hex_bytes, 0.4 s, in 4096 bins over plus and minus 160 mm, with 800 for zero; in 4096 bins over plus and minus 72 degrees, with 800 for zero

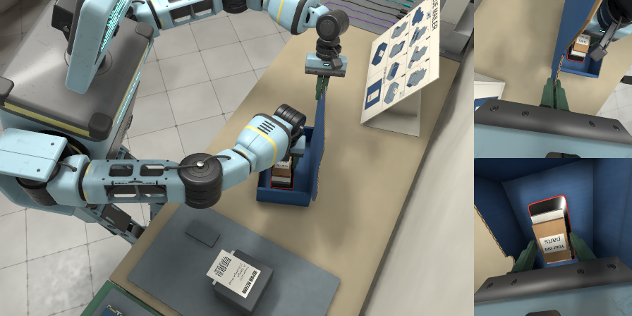R 121 1031 648, 0 100 0, 99 0 -13, 65. L 231 890 794, -6 93 -36, -99 0 15, 2. Base. Camera 1072, -2 84 54, 100 2 0

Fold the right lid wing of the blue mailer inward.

7428042BF7787FD7F6625800800800800800800FFF800800800
